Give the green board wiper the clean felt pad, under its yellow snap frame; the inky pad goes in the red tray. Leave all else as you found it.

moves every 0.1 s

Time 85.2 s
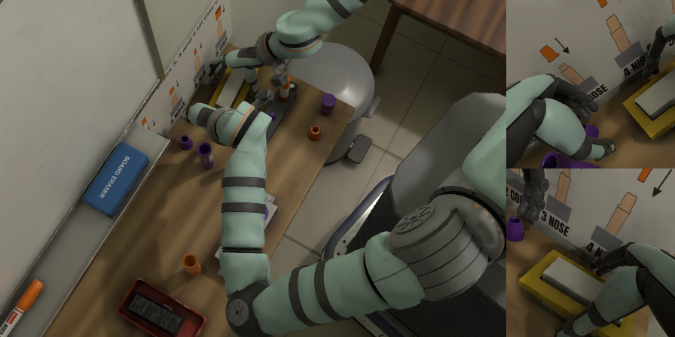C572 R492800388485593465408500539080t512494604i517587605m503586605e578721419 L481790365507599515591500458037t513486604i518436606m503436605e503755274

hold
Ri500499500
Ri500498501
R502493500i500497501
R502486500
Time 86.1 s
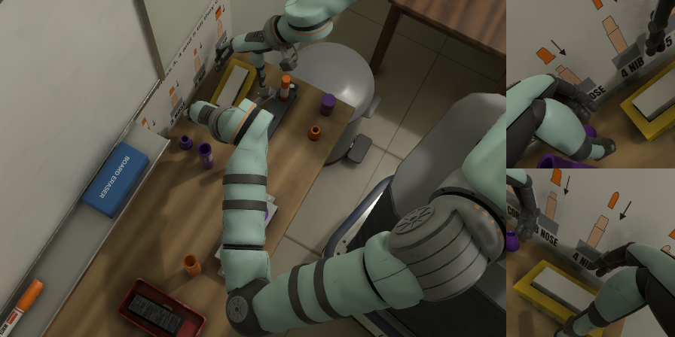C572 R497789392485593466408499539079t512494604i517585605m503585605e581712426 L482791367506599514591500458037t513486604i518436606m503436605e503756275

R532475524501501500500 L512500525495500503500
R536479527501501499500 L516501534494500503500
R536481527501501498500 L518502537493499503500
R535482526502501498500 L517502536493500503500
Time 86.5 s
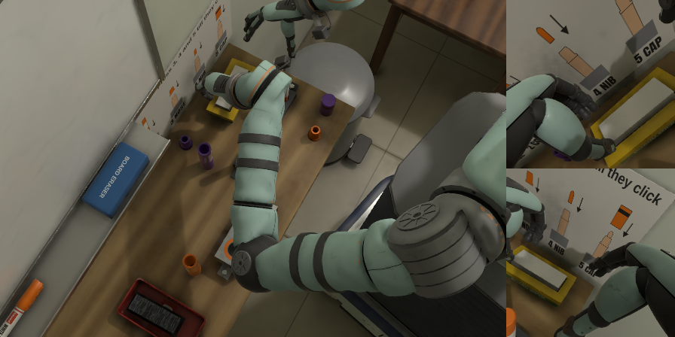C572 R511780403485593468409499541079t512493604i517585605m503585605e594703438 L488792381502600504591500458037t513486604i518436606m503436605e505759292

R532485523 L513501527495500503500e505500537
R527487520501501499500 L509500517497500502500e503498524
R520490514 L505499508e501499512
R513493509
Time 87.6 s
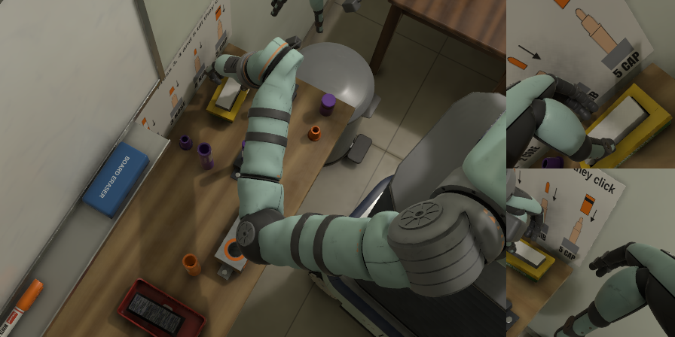C572 R522775412486594469409500542079t512494604i517585605m503585605e607695445 L491793388500600500591500458037t513486604i518436606m503436605e507759303

hold
hold
hold
L501501500499500501500
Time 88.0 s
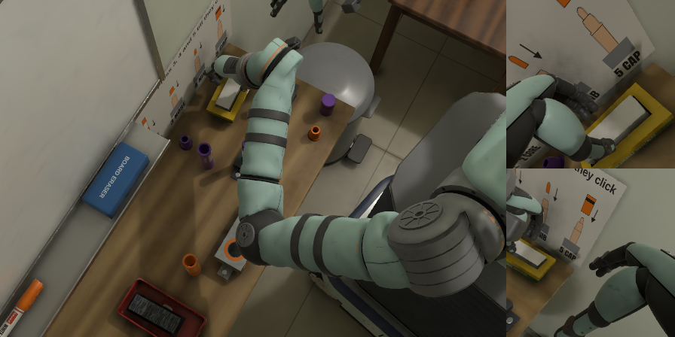C572 R522775412486594469409500542079t512494604i517585605m503585605e606695445 L491793388500600500591500458037t513486604i518436606m503436605e506759303

L502504500
L502506500
L501507500
L501506500
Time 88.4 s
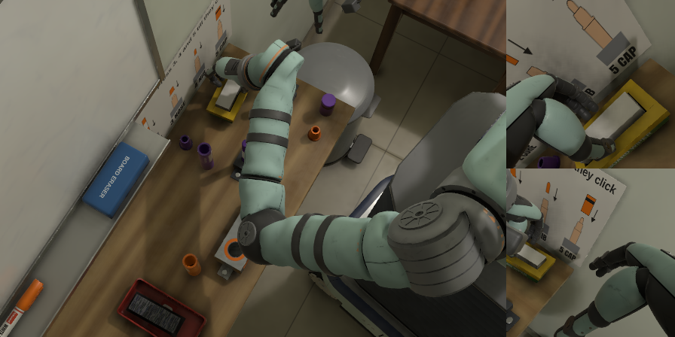C572 R522775412486594469409500542079t512494604i517585605m503585605e606695445 L491796388499600499591500458037t513486604i518436606m503436605e507760303

L501506499
L501506499
L500505499
L500508499
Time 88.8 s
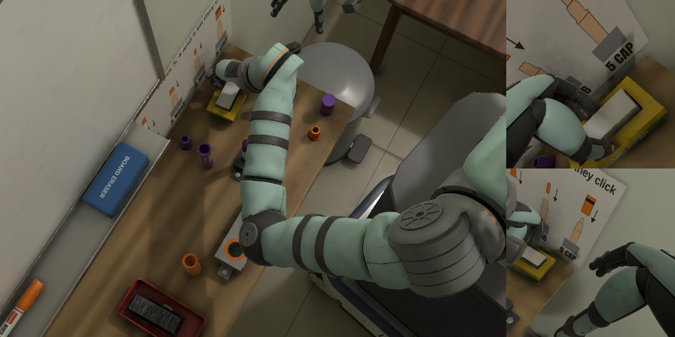C572 R522775412485594469409500542079t512494604i517585605m503585605e606695445 L491798388499600500591501458037t513486604i518436605m503436605e507760303

L500510499
L501512499m501499500
L501514499
hold
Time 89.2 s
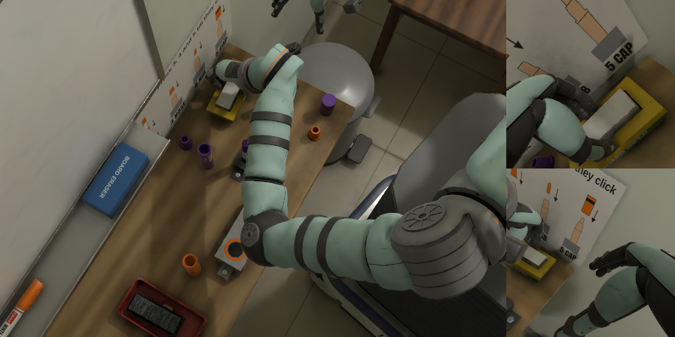C572 R523775412485594469409500542079t512494604i517585605m503585605e606696445 L491798388499600500591501458037t512486604i518436605m504436605e508760303

Lt500499501
hold
hold
L500510499m500499501
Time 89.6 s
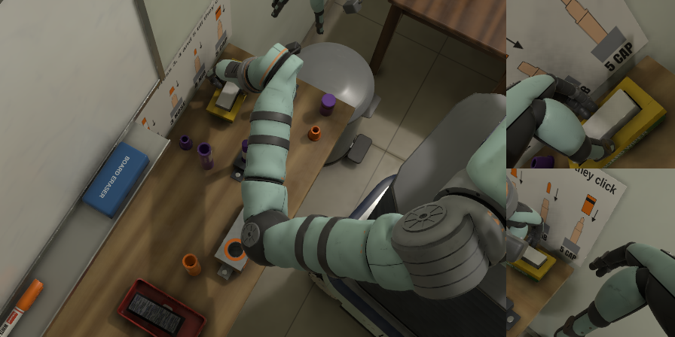C572 R523775412485594469409500542079t512494604i517585605m503585605e606696445 L491798388499600500591501458037t512486604i517436605m504436605e508760304

L500507498
L501504498t501499501
L501501498t500497500i500502500m499502500
R500498499 L501499499t500495500i500505500m499505500
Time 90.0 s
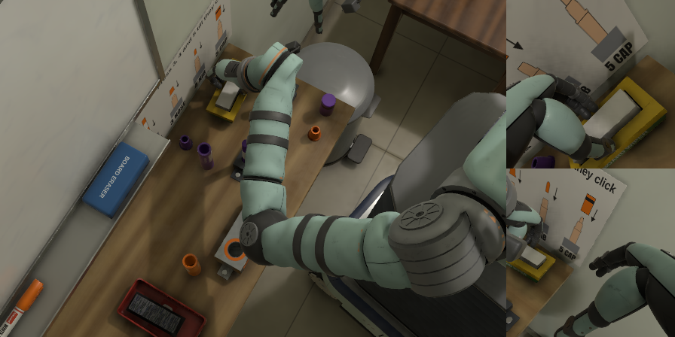C572 R522775412486594469409500542079t512494604i517585605m503585605e606696445 L491798388500600500591500458037t513485605i518436605m504436605e508761303

L501497499t500494500
Li500505500m500505500
Lt500494500i500505500m500505500
Lt500498500i500501500m500501500
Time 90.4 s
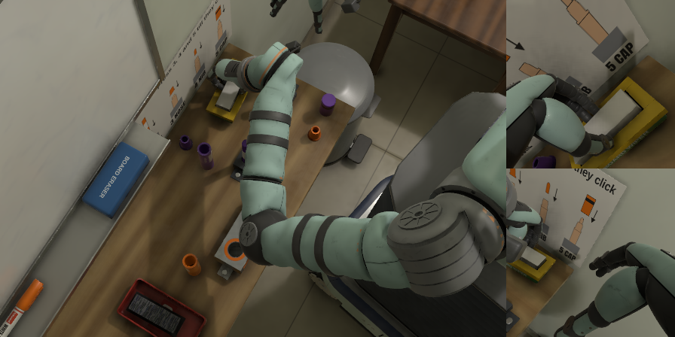C572 R522775412486594469409500542079t512494604i517585605m503585605e606695445 L491797388500600499591500458027t513481605i518442606m503442606e508761303

Lt500494498i500502499m500501499
Lt501489497i500505499m500502499
Lt501487497i500507499m501504499
L501497499t501489497i500507498
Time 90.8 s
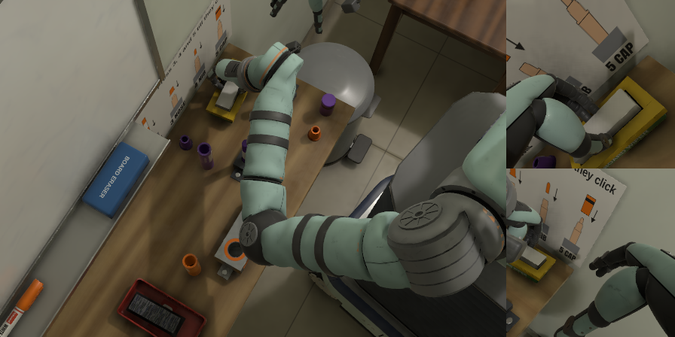C572 R522775412486594469409500542079t512494604i517585605m503585605e606695445 L491797388499600499591500458026t513479604i518441606m503441606e508761303

L501495499i500508498m500505498
L501493499
L501493500
L501495500
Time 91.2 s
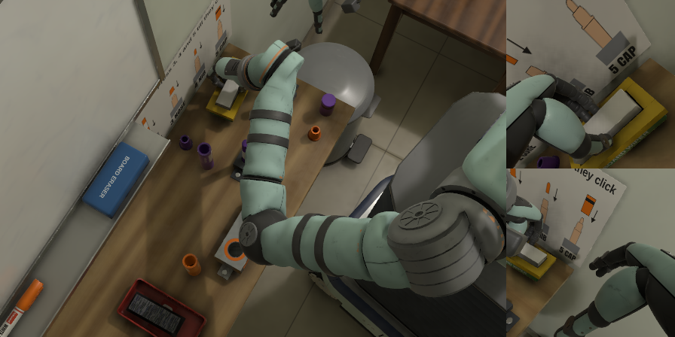C572 R522775412486594469409500542079t512494604i517585605m503585605e606695445 L491795388499600500591500458026t513480604i518442605m503442605e508761303

hold
L500498499
hold
hold
L501501499e498497500
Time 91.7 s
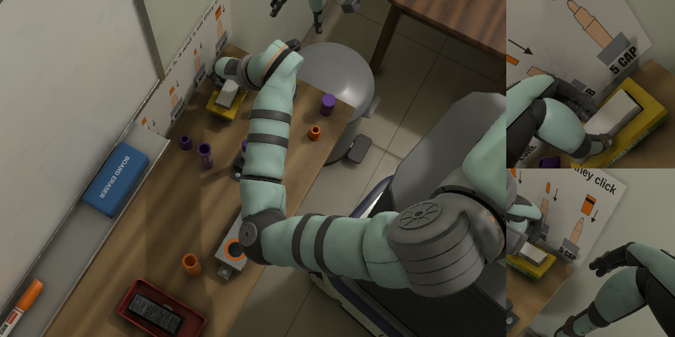C572 R522775412486594469409500542079t512494604i517585605m503585605e606695445 L491795388500600500591500458026t513480604i518442605m503442605e508761303

L501503499
L501503500
L501503500t500491498i499505499m500503499
Lt500497500i500502500m500501500
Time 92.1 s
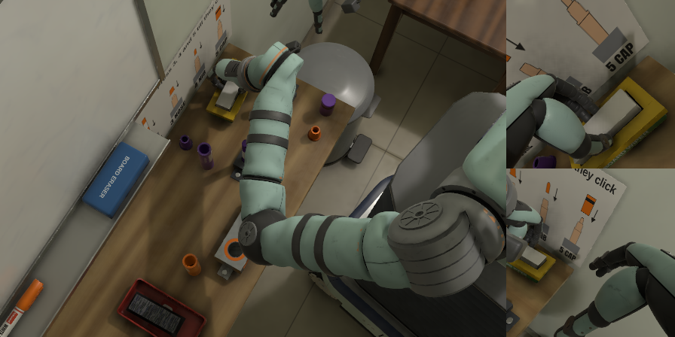C572 R522775412486594469409500542079t512494604i517585605m503585605e606695445 L491797388499600499591500458026t513480604i518442605m503442605e507760303

Lt500501500i500499500m500499500
Lt500501500i500499500m500499500
Lt500502500i500498500m500498500
Lt500502500i500497500m500497500
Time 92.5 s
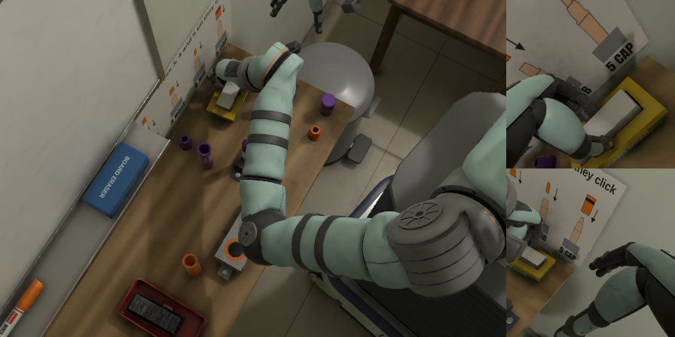C572 R522775412486594469409500542079t512494604i517585605m503585605e606695445 L491797388499600499591500458030t513482605i518440605m503440605e507760303

Lt500505500i500495500m500495500
Li500495500m500495500
hold
hold
hold
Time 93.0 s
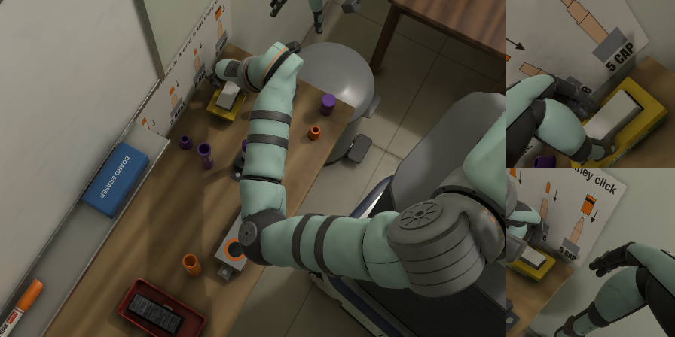C572 R522775412486594469409500542079t512494604i517585605m503585605e606695445 L491797388499600499591500458040t513487604i518435605m503434605e507760303

hold
L501497499t500502500i500498500m501498500
L501492499
L501485499
L504476495
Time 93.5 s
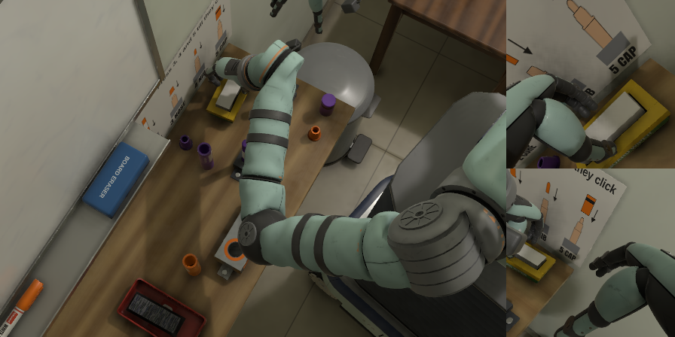C572 R522775412486594469409500542079t512494604i517585605m503585605e606695445 L491794388499600500591500458043t512488604i518433605m504433605e507760303

L508469489
L514464481e499501493
L519462474e501503491
L520466473
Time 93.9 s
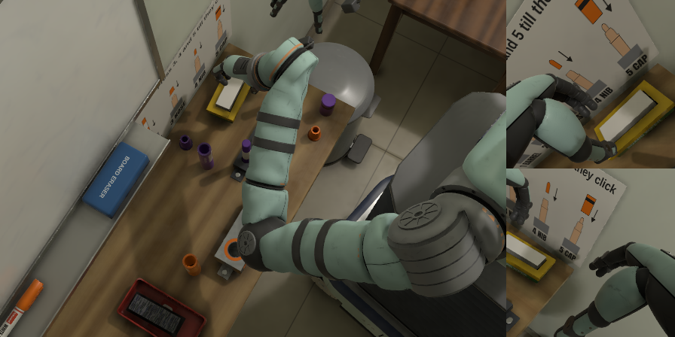C572 R522775412486594469409500542079t512494604i517585605m503585605e606695445 L495782382499600500591501458043t512489604i518433605m504432605e507761300

L518471475
L514479481
L509486488
L505492494
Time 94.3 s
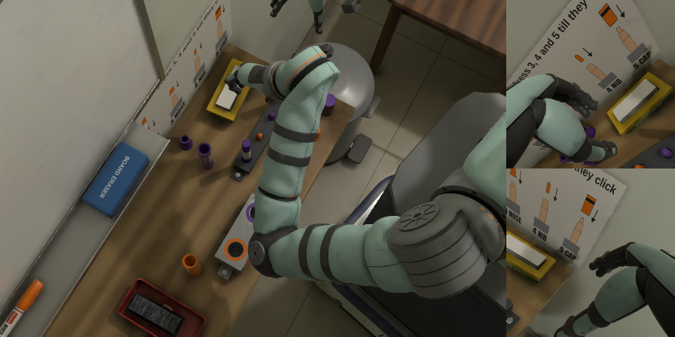C572 R522775412486594469409500542079t512494604i517585605m503585605e606695445 L502771372499600500591501458043t512489604i518433605m504432605e512765299

hold
hold
hold
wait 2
L502498499
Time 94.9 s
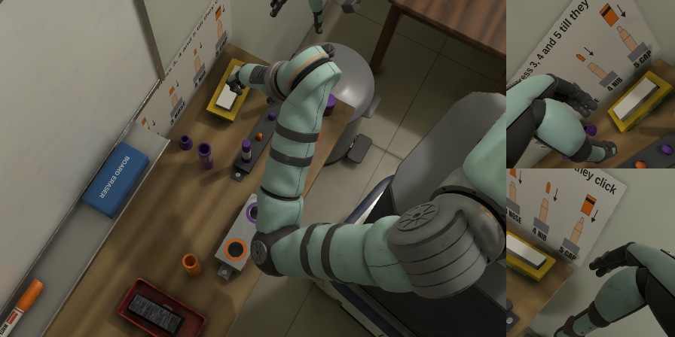C572 R522775412486594469409500542079t512494604i517585605m503585605e606695445 L503770372499600500591500458043t512489604i518433605m504432605e512765300

hold
hold
hold
hold
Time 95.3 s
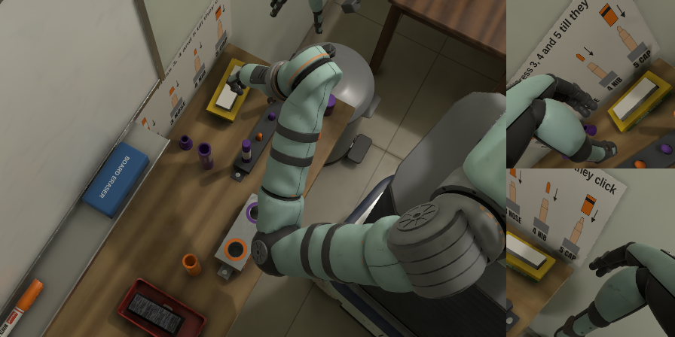C572 R522775412486594469409500542079t512494604i517585605m503585605e606695445 L503770372499600500591500458043t512489604i518433605m504432605e513766300

hold
hold
hold
hold
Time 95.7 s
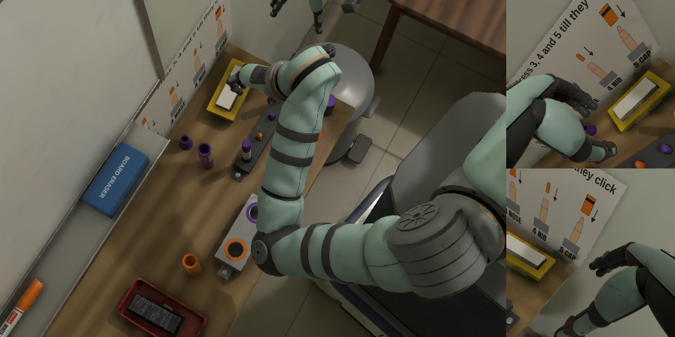C572 R522775412486594469409500542079t512494604i517585605m503585605e606695445 L503770372499600499591500458043t512489604i518433605m504432605e513766300

done
